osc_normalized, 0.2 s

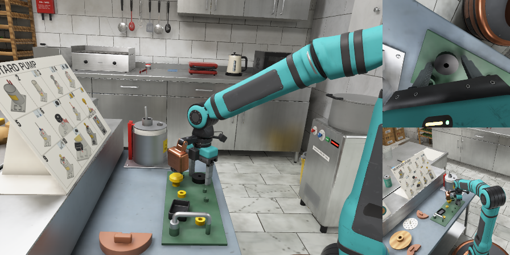R 301 -414 22, 0 0 -100, -35 94 0, 70. Camera 666 336 469, -38 -87 -31, -92 38 5

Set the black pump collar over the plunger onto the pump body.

[0.004, 0.002, -0.003, 0.000, 0.000, 0.000, 0.11]
